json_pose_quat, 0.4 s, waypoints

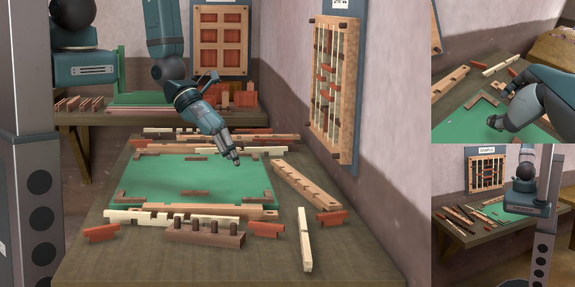R 188 -501 97, 45 -19 -87, -37 -93 2, 24, tips 15 20 125, 15 74 126, 6 43 74. Base. Camera -576 -1487 413, 58 79 -22, 81 -59 1
{"arm": {"position": [0.188, -0.501, 0.097], "rotation": [0.055, 0.950, -0.182, 0.246], "gripper": 0.024, "thumb": [0.015, 0.020, 0.125], "index": [0.015, 0.074, 0.126], "middle": [0.006, 0.043, 0.074]}, "base": [0.000, 0.000, 0.000]}

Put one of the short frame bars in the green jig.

{"arm": {"position": [0.075, -0.553, 0.056], "rotation": [0.092, 0.906, -0.313, 0.271], "gripper": 0.025, "thumb": [0.015, 0.019, 0.125], "middle": [0.006, 0.044, 0.073]}, "base": [0.000, 0.000, -0.001]}
